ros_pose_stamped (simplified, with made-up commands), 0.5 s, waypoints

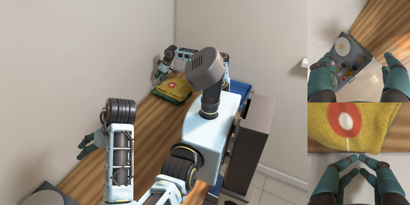R 515 -536 110, 36 2 -93, 5 100 4, 1, tips 18 -10 131, 19 7 131, -19 9 131, -19 -8 132. L 298 311 401, 42 3 -91, -75 -56 -37, 112, tips 19 66 131, 19 -66 131, -19 -66 131, -19 67 131. Base. Camera -82 653 987, 37 -68 -63, -89 -45 -4
right_pose: {position: {x: 0.5153, y: -0.5364, z: 0.1099}, orientation: {x: 0.026, y: 0.982, z: 0.014, w: 0.185}}
right_gripper: {position: 0.0015}
right_thumb: {thumb_x: 0.0183, thumb_y: -0.0102, thumb_z: 0.1313}
right_index: {index_x: 0.0186, index_y: 0.0075, index_z: 0.1314}
right_middle: {middle_x: -0.0186, middle_y: 0.0091, middle_z: 0.1313}
right_ring: {ring_x: -0.0186, ring_y: -0.0083, ring_z: 0.1315}
left_pose: {position: {x: 0.2983, y: 0.3106, z: 0.4013}, orientation: {x: -0.863, y: 0.456, z: -0.184, w: 0.115}}
left_gripper: {position: 0.1117}
left_thumb: {thumb_x: 0.0191, thumb_y: 0.0655, thumb_z: 0.1309}
left_index: {index_x: 0.0186, index_y: -0.0658, index_z: 0.1311}
left_middle: {middle_x: -0.0186, middle_y: -0.0662, middle_z: 0.1309}
left_ring: {ring_x: -0.0186, ring_y: 0.0666, ring_z: 0.1313}
base: {forward: 0.0000, left: 0.0000, turn_left: 0.000}

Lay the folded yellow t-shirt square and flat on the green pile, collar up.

right_pose: {position: {x: 0.5236, y: -0.5115, z: 0.0982}, orientation: {x: 0.031, y: 0.984, z: -0.007, w: 0.174}}
right_gripper: {position: 0.0000}
right_thumb: {thumb_x: 0.0183, thumb_y: 0.0041, thumb_z: 0.1254}
right_index: {index_x: 0.0186, index_y: -0.0111, index_z: 0.1228}
right_middle: {middle_x: -0.0186, middle_y: -0.0092, middle_z: 0.1228}
right_ring: {ring_x: -0.0186, ring_y: 0.0108, ring_z: 0.1230}
left_pose: {position: {x: 0.2982, y: 0.3105, z: 0.4014}, orientation: {x: -0.863, y: 0.456, z: -0.185, w: 0.114}}
left_thumb: {thumb_x: 0.0190, thumb_y: 0.0657, thumb_z: 0.1309}
left_index: {index_x: 0.0186, index_y: -0.0660, index_z: 0.1314}
left_middle: {middle_x: -0.0186, middle_y: -0.0656, middle_z: 0.1312}
left_ring: {ring_x: -0.0186, ring_y: 0.0665, ring_z: 0.1314}
